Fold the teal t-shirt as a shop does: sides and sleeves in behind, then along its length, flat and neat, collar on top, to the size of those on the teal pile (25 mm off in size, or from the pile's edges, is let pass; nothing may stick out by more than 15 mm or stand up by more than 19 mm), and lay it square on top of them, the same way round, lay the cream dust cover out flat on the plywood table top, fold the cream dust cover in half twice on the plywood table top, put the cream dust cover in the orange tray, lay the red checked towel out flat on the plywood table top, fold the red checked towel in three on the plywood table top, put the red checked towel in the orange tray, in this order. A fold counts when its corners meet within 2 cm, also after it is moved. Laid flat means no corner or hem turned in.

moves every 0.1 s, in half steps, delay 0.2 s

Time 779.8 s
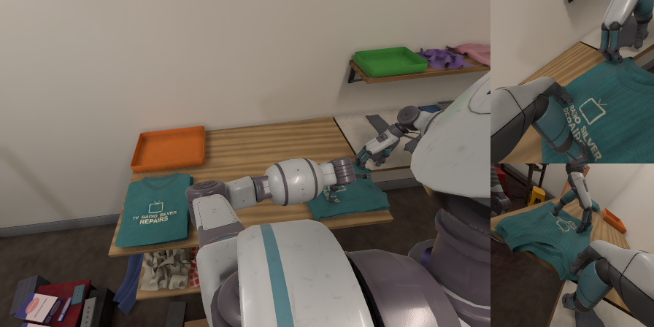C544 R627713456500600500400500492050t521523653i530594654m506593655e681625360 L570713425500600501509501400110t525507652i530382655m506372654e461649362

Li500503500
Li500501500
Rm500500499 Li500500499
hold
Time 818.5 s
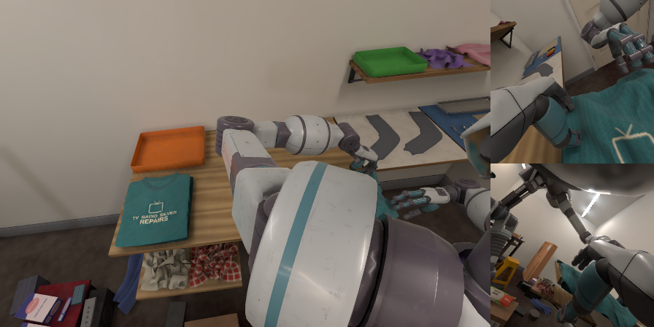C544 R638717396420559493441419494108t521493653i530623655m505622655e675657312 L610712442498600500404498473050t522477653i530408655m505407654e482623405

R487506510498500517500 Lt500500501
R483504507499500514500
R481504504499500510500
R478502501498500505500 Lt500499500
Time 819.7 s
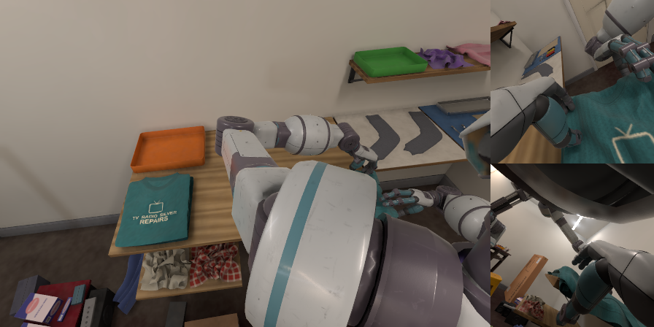C544 R624718397410544492456410496110t521492653i530623655m505623655e665664315 L610712442498600500404498473051t521477653i530407654m505407654e482623405

R483498498
R493490499
R498482501 Lt500499500
R507478501
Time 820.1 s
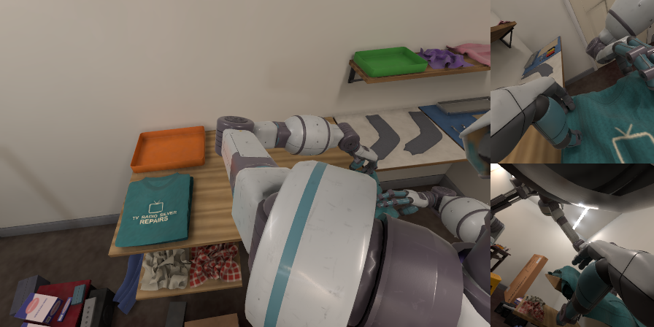C544 R620718397410544491456410496110t521492653i530623655m505623655e665665312 L610712442498600500404498473051t521478653i530407654m505407654e481623405

R514480501 Li499499500
R517482502
R517482502
R512482500
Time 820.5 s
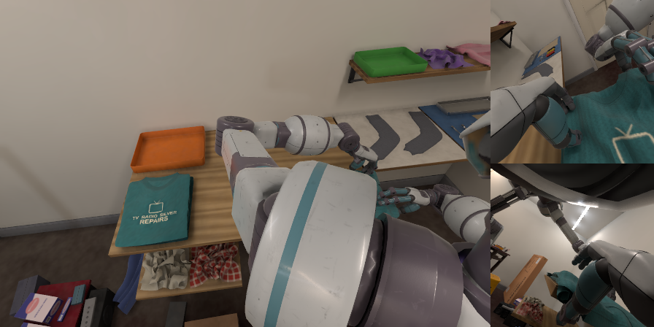C544 R622714397410544492456410496110t521492653i530623655m505623655e668664310 L610712442498600500404498473050t521477653i530407654m505407654e482623405

R507482501
R502486499
R500490500
R500494500
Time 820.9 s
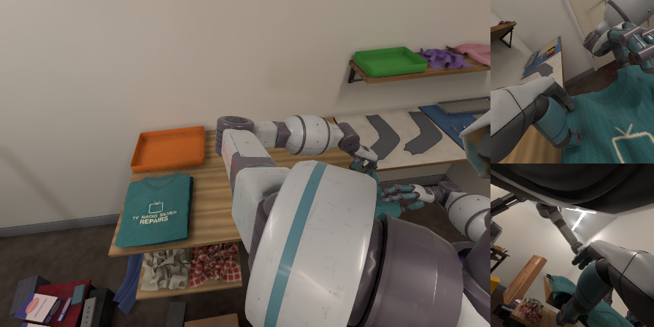C544 R624710397410544492456410496110t521492653i530623655m505623655e670664309 L610712442498600500404498473050t521477653i530407654m505407654e481623405

hold
hold
Li500500501
hold
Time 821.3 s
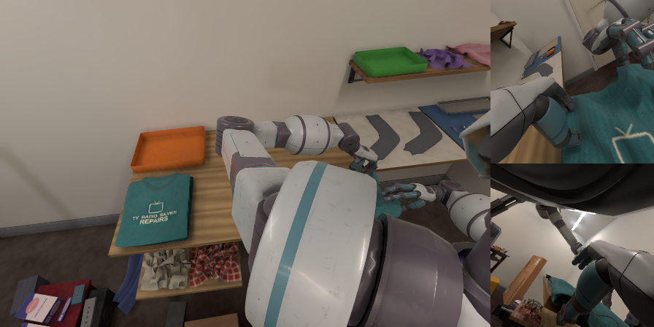C544 R624709397410544492457410496110t521492653i530623655m505623655e671664309 L610712442498600500404498473050t521477653i530407655m505407654e482623405

hold
Lt500500501
Li501500500
hold
Rt500502500m501500500 Lt500499500
Rt500505500i500496500m501496500 Li500500499
R501502502t500506500i500495500m500495500
R503504501t500506500m500495500 Li500499499
R503504501t500506500i500496500m500495500 Lt500500499
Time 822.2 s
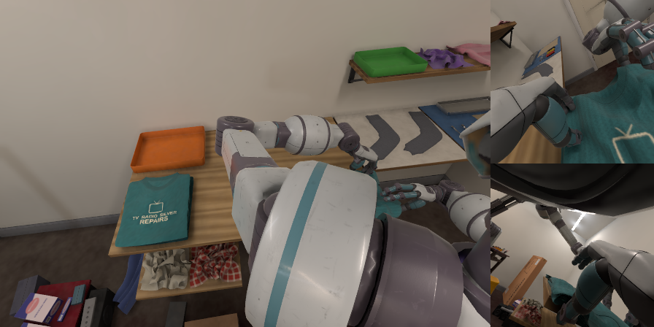C544 R624709397410544492457410496104t521496653i530621655m506621655e671664309 L610712442498600500404498473050t521477654i530407655m505407654e482623405

R503502501t500506500i500496500m500495500
R503502501t500506500i500496500m500495500
R504504500t500505500i500496500m500495500 Li499500501
Rt500505500i500495500m500495500
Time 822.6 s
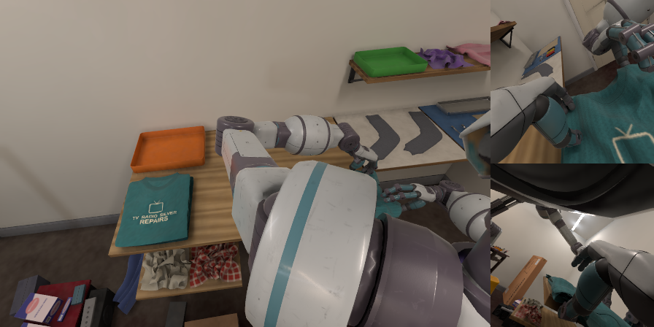C544 R624710397410544492457410496091t521503653i530615655m506614655e670663309 L610712442498600500404498473051t521477653i530407654m505407654e482623405

R503502501t500505500m500495500
R503502501t500505500i500495500m500495500 Lt500499500
R503504501t500505500i500495500m500495500
R503504501t500505500i500495500m500495500
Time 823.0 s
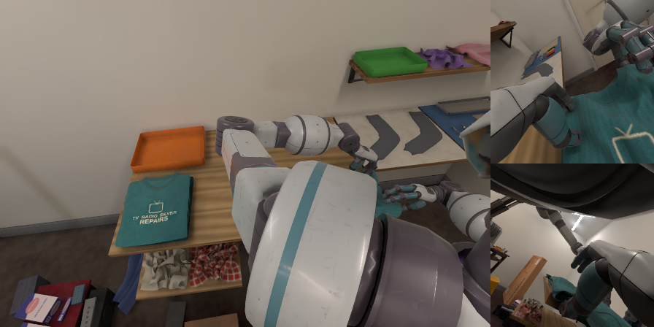C544 R625710397410544492457410496080t521508653i530610655m506608655e670663310 L610712442498600500404498473051t521477653i529407655m505407654e482623405

R503504501t500504500i500495500m500495500
Rt500505500i500495500m500495500 Li501500499
R502504499i500495500m500495500
R504504500t500504500i500495500m500495500
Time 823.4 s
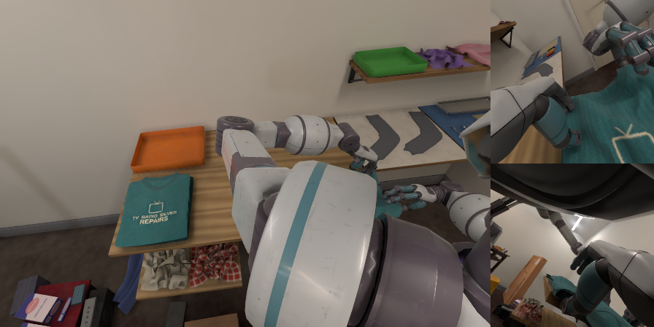C544 R626711397410544492457410496069t521513653i530604655m506602655e669663311 L610712442498600500404498473050t521477653i529407655m505407654e482623405

Rt500504500i500495500m500495500
R503502501t500504500i500495500m500495500
R502504499t500504500i500495500m500495500
R503504501t500504500i500495500m500495500 Lt500500501i500500501
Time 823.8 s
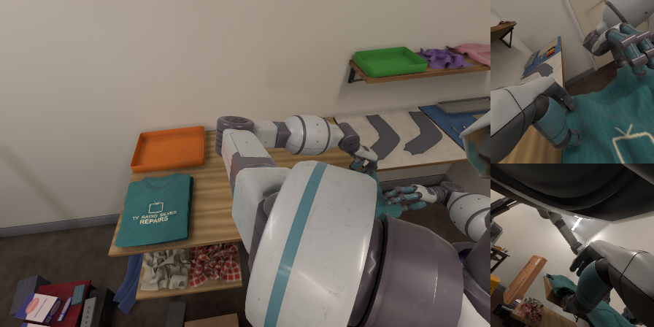C544 R626712397410543492457410496058t521518653i530598655m506596655e669663311 L610712442498600500404498473050t521477653i530407654m505407654e482623405

R503504501t500504500i500495500m500495500
R503504501t500504500i500495500m500495500
Rt500504500i500495500m500495500
R503502501500498500500t500504500i500495500m500495500
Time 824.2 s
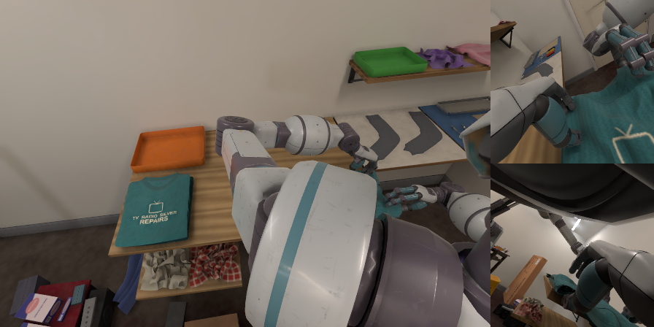C544 R627712397410543492457410496047t521522653i530591655m506590655e668663312 L610712442498600500404498473050t521477654i530407655m505407654e482623405

R503502501t500504500i500495500m500495500
R503504501t500504500i500495500m500495500 Lt500499499i499499499
Rt500504500i500494500m500495500
R503502501t500504500i500494500m500495500
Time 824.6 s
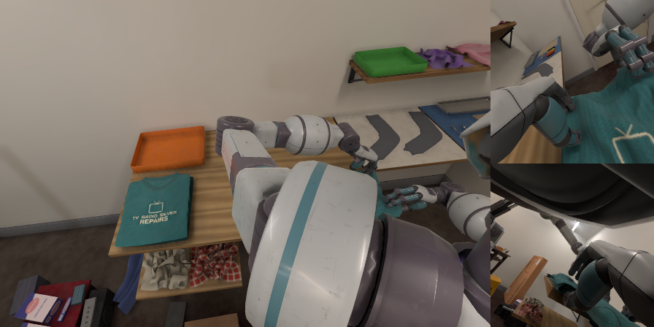C544 R627713397410543491457410496037t521527653i530585655m506583655e667663313 L610712442498600500404498473050t521477654i530407655m505407654e482623405

R504502500t500505500i500494500m500495500
R504504500t500505500i500494500m500495500
R503504501t500505500i500494500m500495500 Li501500501
R503504501t500505500i500494500m500495500
